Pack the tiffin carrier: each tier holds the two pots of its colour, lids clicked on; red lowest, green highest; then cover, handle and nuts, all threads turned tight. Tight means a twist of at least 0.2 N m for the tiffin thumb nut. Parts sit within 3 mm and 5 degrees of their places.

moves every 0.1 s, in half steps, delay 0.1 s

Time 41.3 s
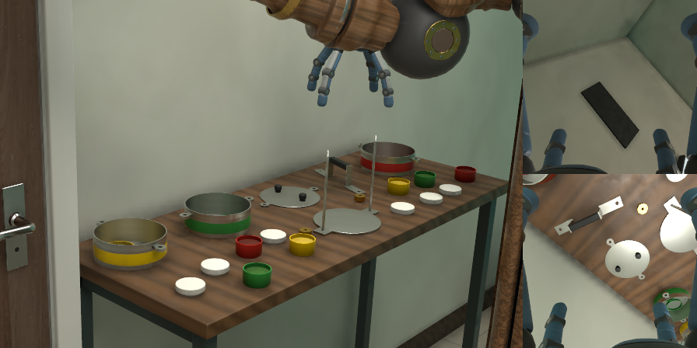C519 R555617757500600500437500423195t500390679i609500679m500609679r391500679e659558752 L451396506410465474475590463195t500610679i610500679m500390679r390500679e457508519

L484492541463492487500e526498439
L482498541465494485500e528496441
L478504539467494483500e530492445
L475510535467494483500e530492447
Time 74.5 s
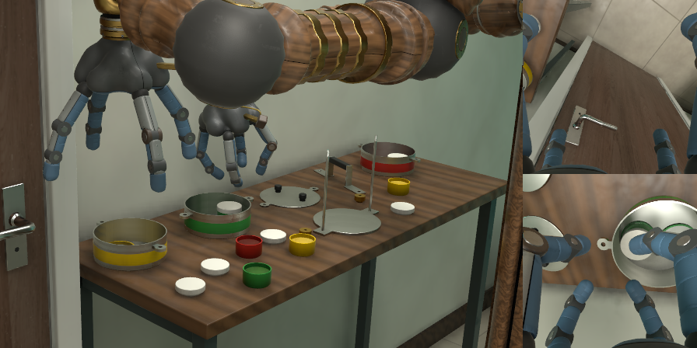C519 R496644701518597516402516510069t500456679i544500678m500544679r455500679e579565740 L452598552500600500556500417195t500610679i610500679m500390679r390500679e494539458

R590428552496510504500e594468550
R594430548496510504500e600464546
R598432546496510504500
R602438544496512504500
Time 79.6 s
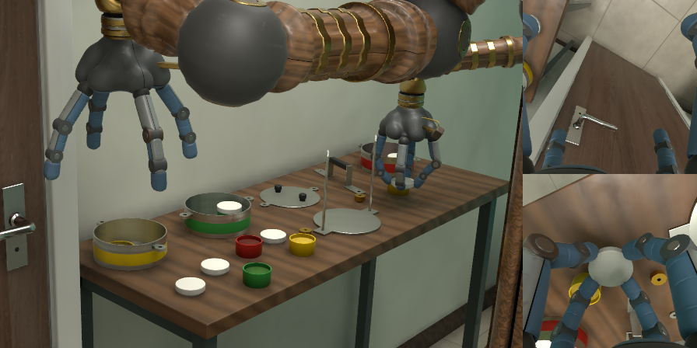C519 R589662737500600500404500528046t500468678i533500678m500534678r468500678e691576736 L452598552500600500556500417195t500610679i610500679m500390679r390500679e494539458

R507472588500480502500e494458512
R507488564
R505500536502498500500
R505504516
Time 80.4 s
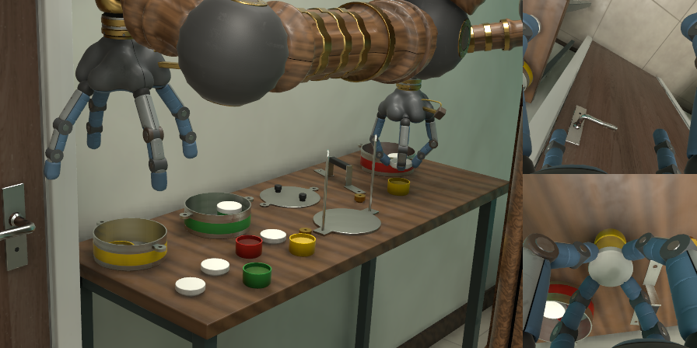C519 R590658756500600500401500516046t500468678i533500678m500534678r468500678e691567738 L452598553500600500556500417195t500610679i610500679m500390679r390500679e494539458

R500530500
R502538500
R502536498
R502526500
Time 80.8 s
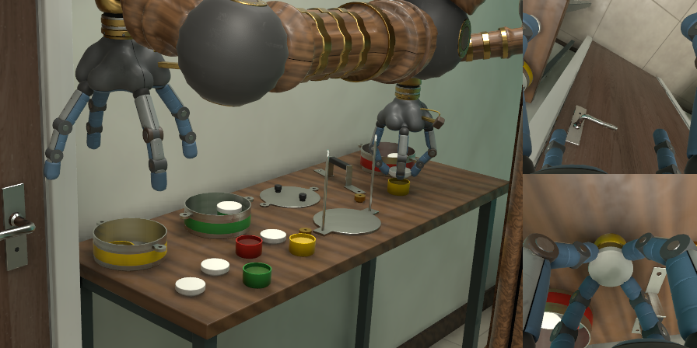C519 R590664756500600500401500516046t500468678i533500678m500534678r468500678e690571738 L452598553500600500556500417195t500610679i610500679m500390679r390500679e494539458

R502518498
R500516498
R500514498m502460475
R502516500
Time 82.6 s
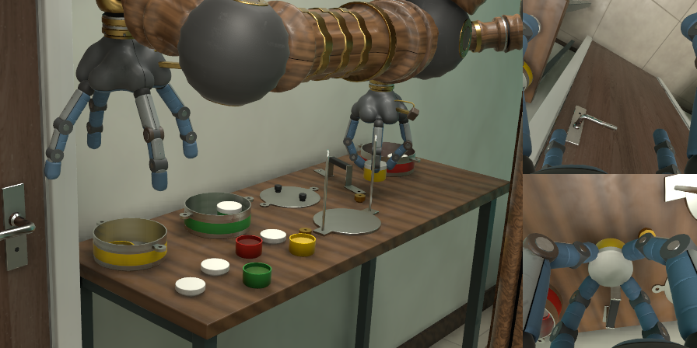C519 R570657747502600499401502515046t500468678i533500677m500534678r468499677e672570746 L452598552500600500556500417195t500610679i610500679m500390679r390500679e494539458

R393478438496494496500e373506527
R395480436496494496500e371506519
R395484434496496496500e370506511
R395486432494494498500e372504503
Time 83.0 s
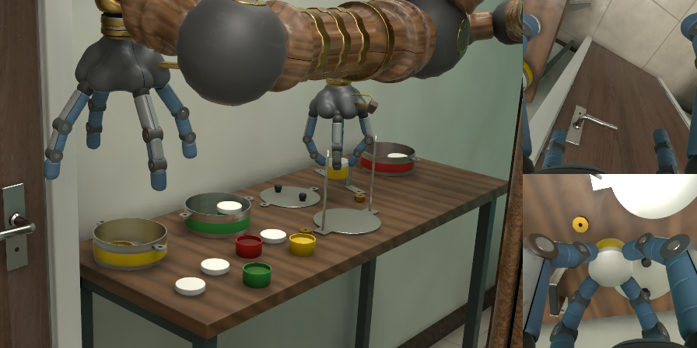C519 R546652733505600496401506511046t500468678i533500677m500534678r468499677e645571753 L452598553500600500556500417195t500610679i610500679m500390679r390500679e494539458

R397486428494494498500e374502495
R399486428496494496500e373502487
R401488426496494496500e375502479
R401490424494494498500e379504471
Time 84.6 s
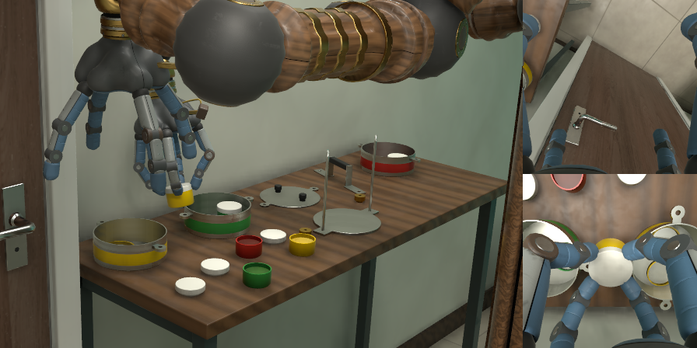C519 R460646660520597483402519493046t500468678i533500677m500534678r468499677e544570707 L452598552500600500556500417195t500610679i610500679m500390679r390500679e494539458

R441510420500500504500e444498394
R460512444e461498419
R479514469
R492508490
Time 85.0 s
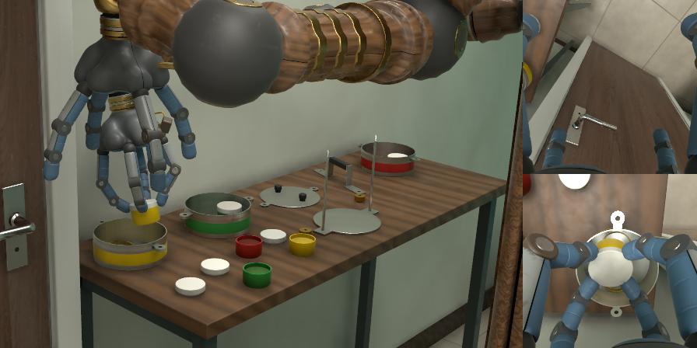C519 R446649642521596483402519492046t500468678i533500677m500534678r468499677e532569685 L452598552500600500556500417195t500610679i610500679m500390679r390500679e494539458

hold
hold
hold
hold
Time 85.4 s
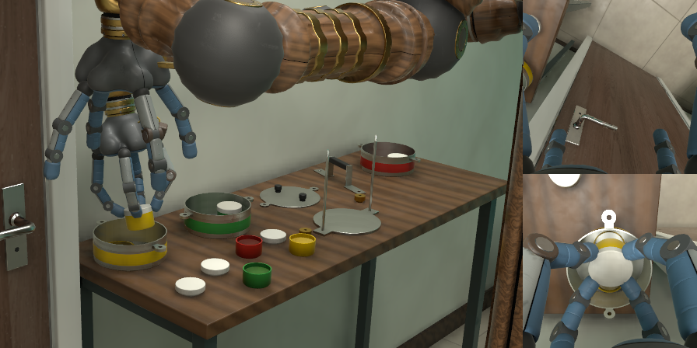C519 R445650640519597483402518493046t500468678i533500677m500534678r468499677e531570683 L452598553500600500556500417195t500610679i610500679m500390679r390500679e494539458

hold
hold
hold
hold
R506512502
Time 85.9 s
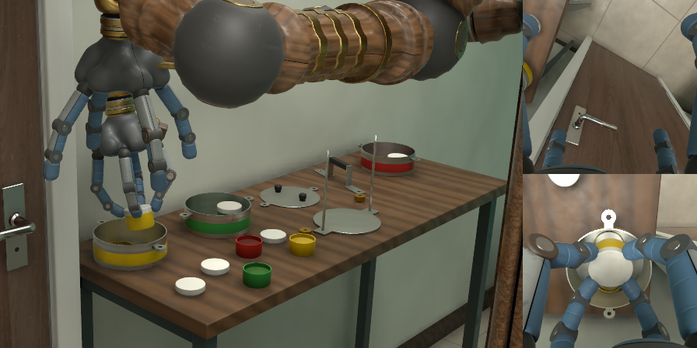C519 R445650640519597483402518493046t500468678i533500677m500534678r468499677e531570683 L452598552500600500556500417195t500610679i610500679m500390679r390500679e494539458

R506530502
R506546502
R504552500500498500500
R504546502
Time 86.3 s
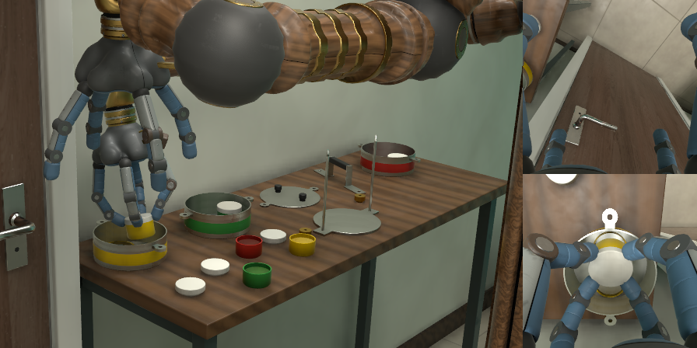C519 R445657641519597483402518493046t500468678i533500677m500534678r468499677e531573682 L452598552500600500556500417195t500610679i610500679m500390679r390500679e494539458

R504532502
R504520502
R502512502t500521489i470500484m501469484r529501484
Rt500507497i489500496m500489496r511500496
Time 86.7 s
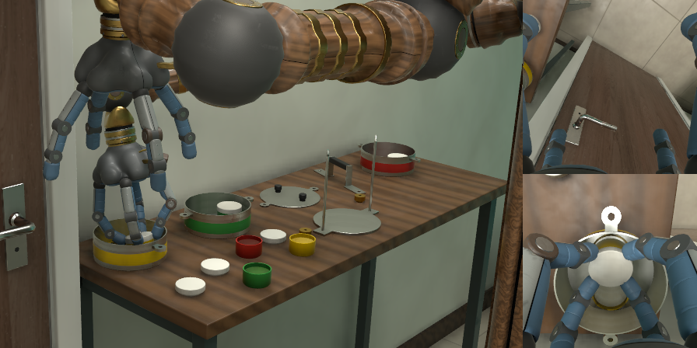C519 R445665641520597483402519492046t500468678i533500677m500534678r468499677e531578678 L452598552500600500556500417195t500610679i610500679m500390679r390500679e494539458

Rt500499500i501500500m500501500r499500500
Rt500499500
Rt500499499i501500499m500501499r499500499
Rt500498499i501500499m500501499r499500499
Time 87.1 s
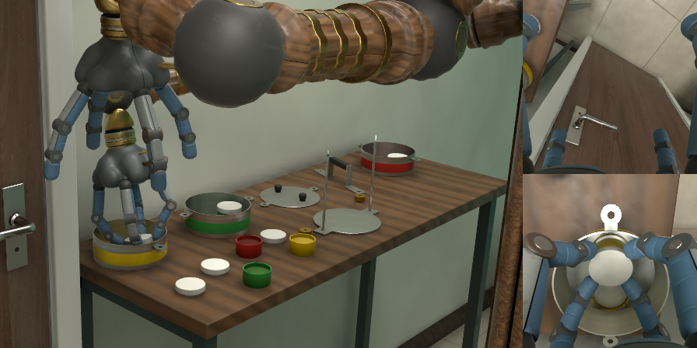C519 R445666641519597483402518492051t500466678i536500678m500536678r465499678e531578678 L452598552500600500556500417195t500610679i610500679m500390679r390500679e494539458

Rt500498500i502500500m500502500r498500500
Rt500498500i502500500m500502500r498500500
Ri502500500m500501500
Ri502500500
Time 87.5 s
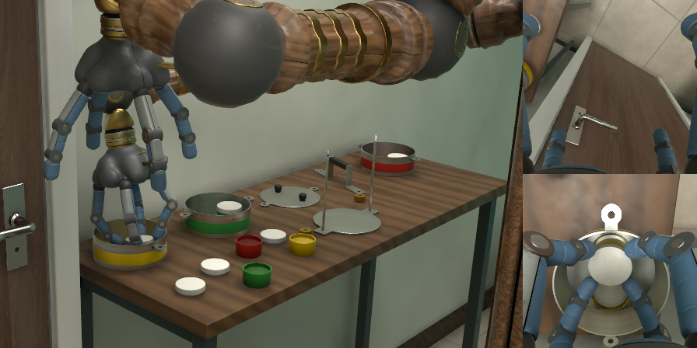C519 R445666641519597483402518492055t500463678i537500677m500538678r463499678e531578678 L452598552500600500556500417195t500610679i610500679m500390679r390500679e494539458

hold
hold
hold
hold
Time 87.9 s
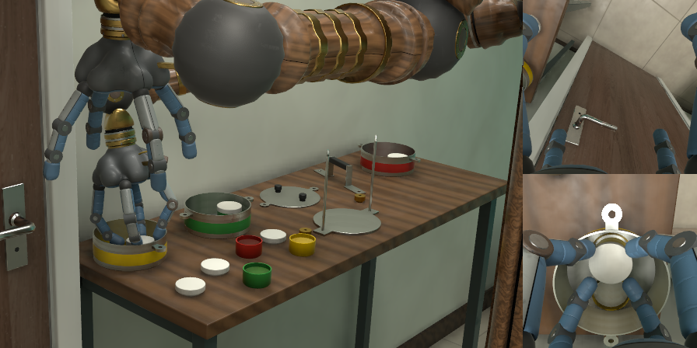C519 R445666641519597483402518492055t500463678i538500677m500538678r463499678e531578678 L452598552500600500556500417195t500610679i610500679m500390679r390500679e494539458

hold
hold
hold
R504492500i499500500
R504484500t500496500i503500500m500503500r496500500
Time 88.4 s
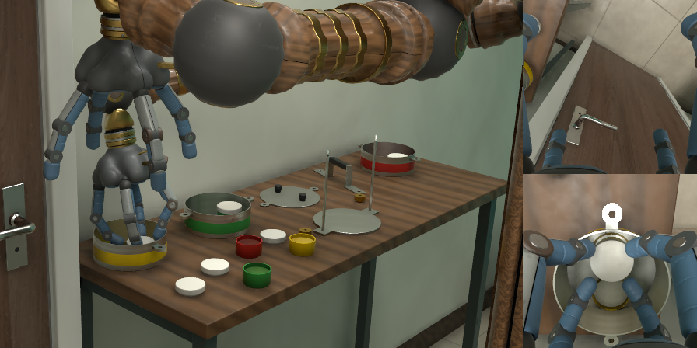C519 R445666641519597483402518492055t500463678i538500677m500538678r463499678e531578678 L452598552500600500556500417195t500610679i610500679m500390679r390500679e494539458

R504476502t500494501i505500501m500506501r494500501
R504470500t500494501i506500501r494500501e494482496
R512458490t500496501i504500501m500504501r496501501e500478510
R523450477500500502500e503480524
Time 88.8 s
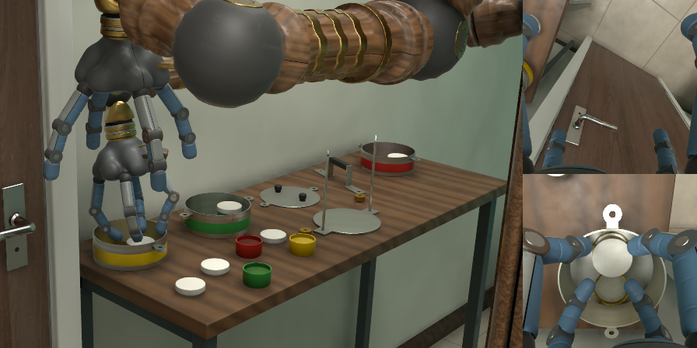C519 R445660641519597483402518492066t500457678i543500678m500543679r457499678e532574682 L452598552500600500556500417195t500610679i610500679m500390679r390500679e494539458

R538464460504500506500r498500500e511490536
R554482444508498510500m500501500e516496537
R563496433510496512500r499500500
R569502423513496514500
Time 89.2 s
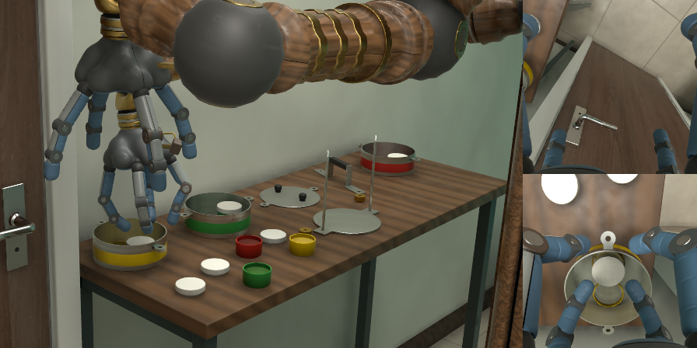C519 R452655633515598487401514492068t500456679i544500678m500544679r456500679e535572690 L452598552500600500556500417195t500610679i610500679m500390679r390500679e494539458

R577510415513496516500e504502508
R575520419513498516500
R563528431510498512500
R542530454504498506500
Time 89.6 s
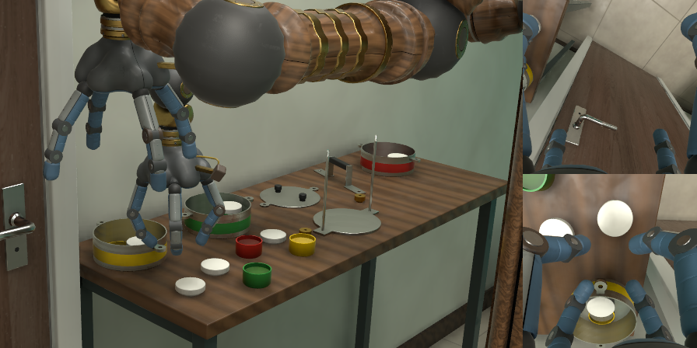C519 R467657615502600498400502491069t500456679i544500678m500544679r455500679e536573693 L452598552500600500556500417195t500610679i610500679m500390679r390500679e494539458

R523528477
R510516494
R504504498
hold
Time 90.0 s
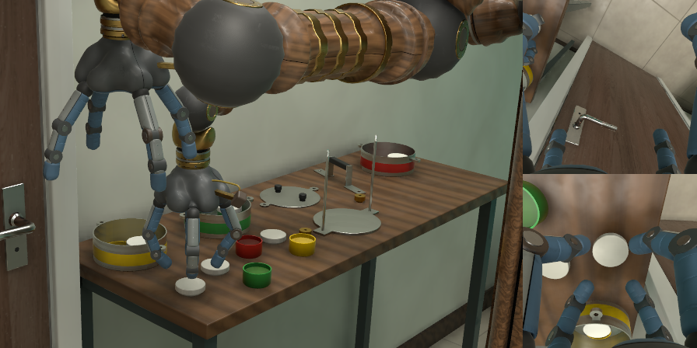C519 R473663609500600500401500490069t500456679i544500678m500544679r455500679e536577691 L452598552500600500556500417195t500610679i610500679m500390679r390500679e494539458

R504498500
R504500500
R504512502e496500492
R502526502
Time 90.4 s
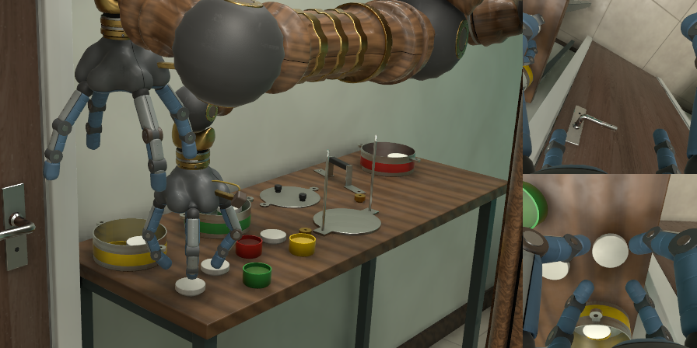C519 R473663609500600500401500490069t500456679i544500678m500544679r455500679e536577691 L452598552500600500556500417195t500610679i610500679m500390679r390500679e494539458

R502536502
R504542500t500503500i498500500m500497500r502500500
R502534500t500508500i492500500m500492500r508500500
R502522500t500512500i489500500m500488500r511500500
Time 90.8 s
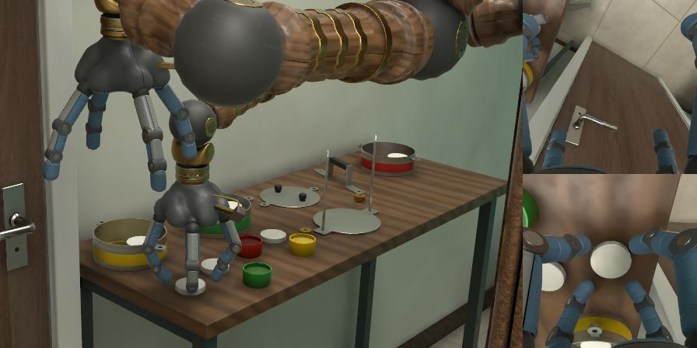C519 R473671609500600500401500490068t500456679i544500679m500544679r456500679e537581689 L452598552500600500556500417195t500610679i610500679m500390679r390500679e494539458

R504510500t500512500i489500500m500488500r512500500
Rt500505500i489500500m500489500r511500500
Rt500505497i493500497m501492496r506500497
Rt500516491i478500488m501475487r522500488
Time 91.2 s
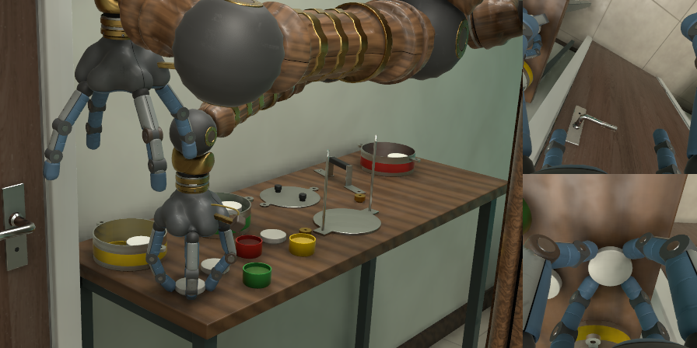C519 R473674609500600500401500490049t500466680i535500680m499536680r465500680e537582689 L452598552500600500556500417195t500610679i610500679m500390679r390500679e494539458

Rt500526485i464500477m501462476r536500477
Rt500529483i461501475m500459474r539500475
R502496500t500528484r538500477
R504484502m500460475r537500477
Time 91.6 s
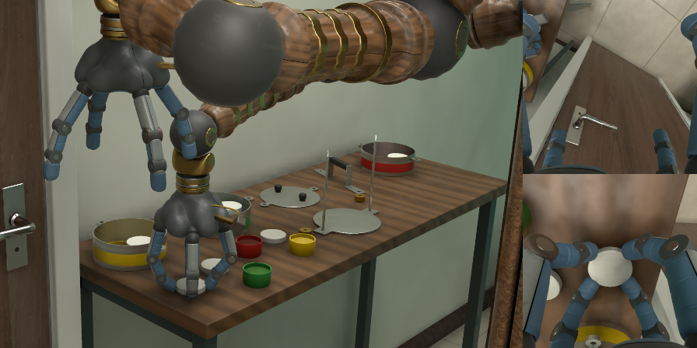C519 R473674609500600500401500490046t500468678i533500678m500534678r467500678e537582689 L452598552500600500556500417195t500610679i610500679m500390679r390500679e494539458

R510470504
R532456511e503476524
R559450520e514472543
R581448529e526478559
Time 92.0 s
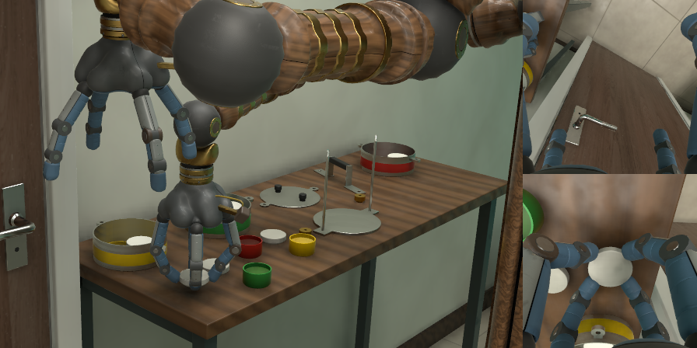C519 R478667610500600500401500490046t500468678i533500678m500534678r467500678e539578696 L452598552500600500556500417195t500610679i610500679m500390679r390500679e494539458

R593450534e535484565
R593460532e534488557
R581470529e530490545
R559488520
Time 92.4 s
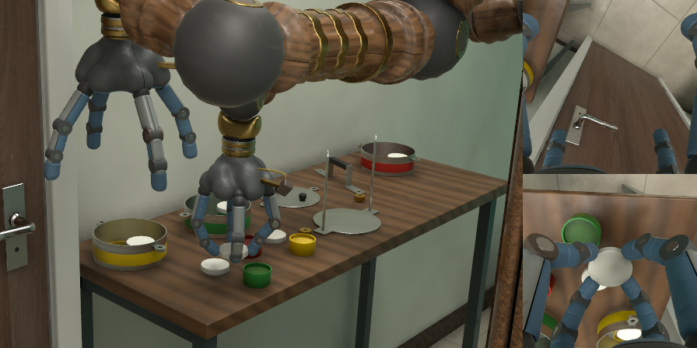C519 R494658616499600500401499490046t500468678i533500678m500534678r467500678e546575707 L452598553500600500556500417195t500610679i610500679m500390679r390500679e494539458

R539502512
R520504505
hold
hold
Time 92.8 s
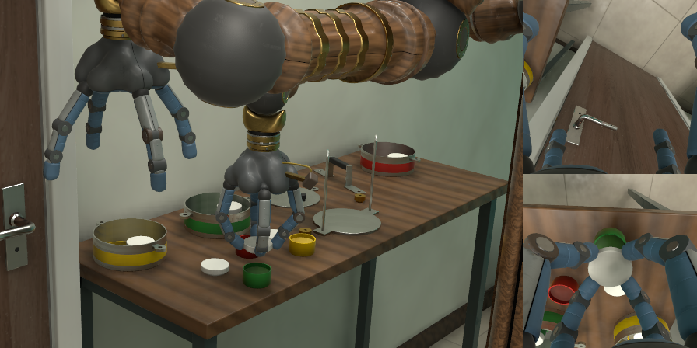C519 R503657620499600500401499490046t500468678i533500678m500534678r467500678e550575713 L452598552500600500556500417195t500610679i610500679m500390679r390500679e494539458

hold
R504514502
R504530502
R502538500502500500500
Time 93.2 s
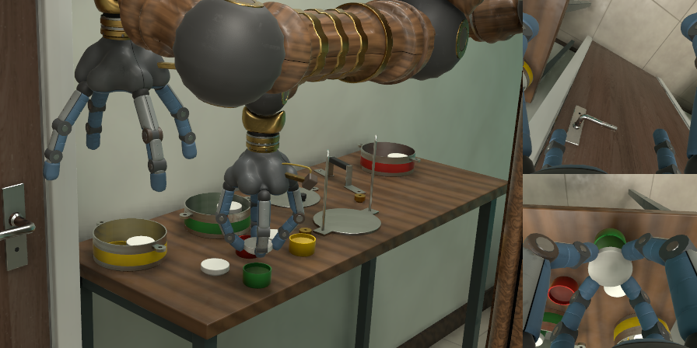C519 R503659620500600500401500490046t500468678i533500678m500534678r467500678e550576712 L452598552500600500556500417195t500610679i610500679m500390679r390500679e494539458

R502536500
R504528500e500512494
R504518502e500506498
R502514500e500506498
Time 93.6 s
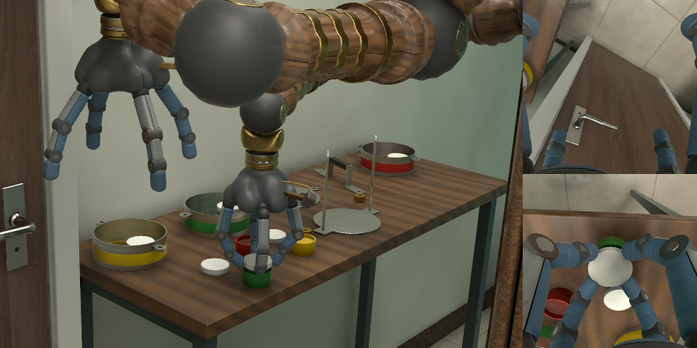C519 R503667620500600501401501490046t500468678i533500678m500534678r467500678e550580711 L452598552500600500556500417195t500610679i610500679m500390679r390500679e494539458

R502514500e500508496
R502516500e500508496
R502522500
R502520500
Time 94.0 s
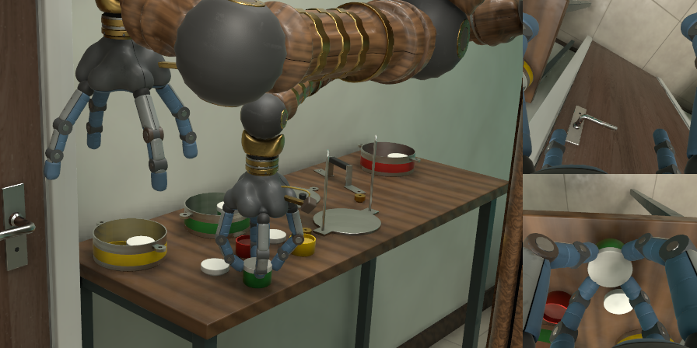C519 R503668620500600501401500490046t500468678i533500677m500533678r467500678e550581711 L452598552500600500556500417195t500610679i610500679m500390679r390500679e494539458

hold
hold
hold
R504504500
R502488502
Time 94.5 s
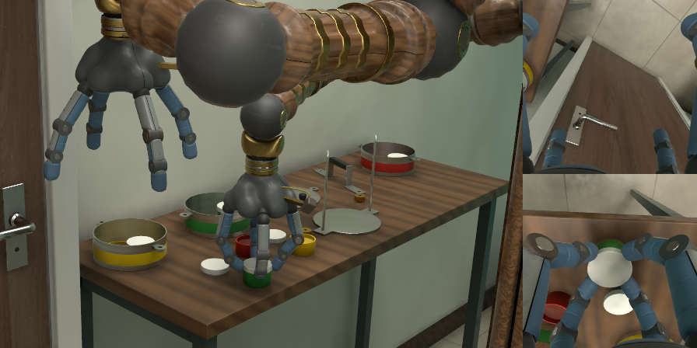C519 R503668620500600501401500490046t500468678i532500677m499533678r467500678e550581711 L452598552500600500556500417195t500610679i610500679m500390679r390500679e494539458

R498470512
R493452528498500502500
R480448557496504504500e528466545
R469448585492508508500e546468560
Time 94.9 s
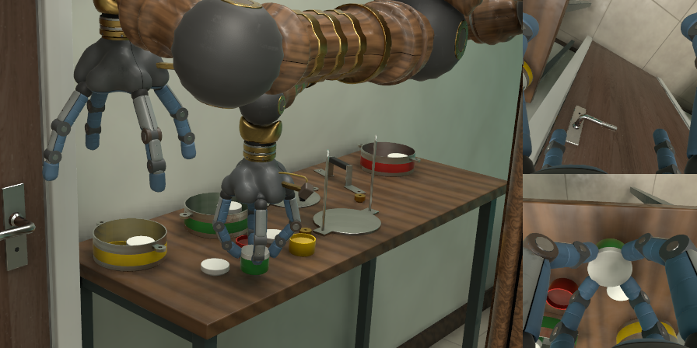C519 R500660626499600499400499491046t500468678i533500677m499533678r467500678e554576717 L452598552500600500556500417195t500610679i610500679m500390679r390500679e494539458

R462454604490508510500e563476570
R460462610488510510500e569486565
R458466612488510512500e572494559
R458470614488510512500e570496551
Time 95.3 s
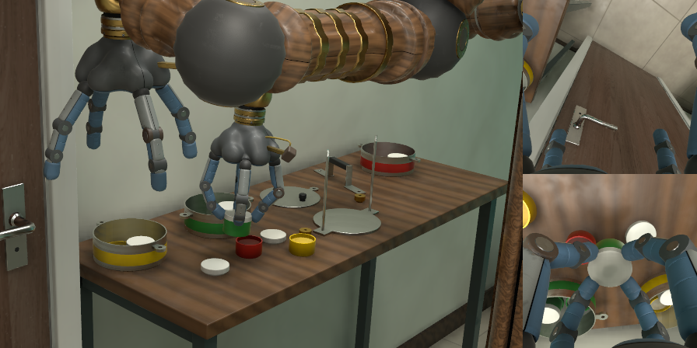C519 R492652647492599492400491498046t500468678i533500677m499533678r467500678e565573728 L452598553500600500556500417195t500610679i610500679m500390679r390500679e494539458

R456474614488510512500e566500543
R456480612490510510500e553502532
R460490604492508508500e539506520
R466500591494506506500e527506513
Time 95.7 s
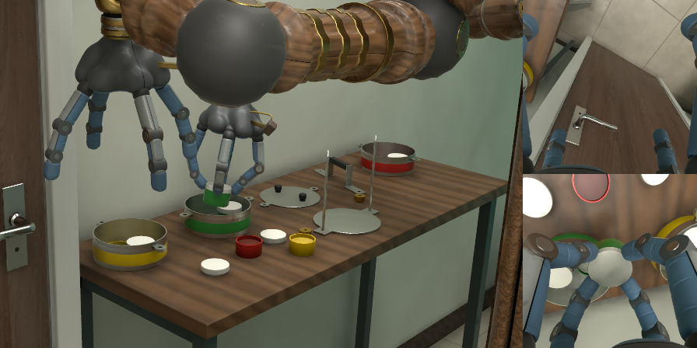C519 R481647672483597485402484506046t500468678i533500677m499533678r467500678e580572739 L452598552500600500556500417195t500610679i610500679m500390679r390500679e494539458

R478510563
R489516536
R497512514
hold
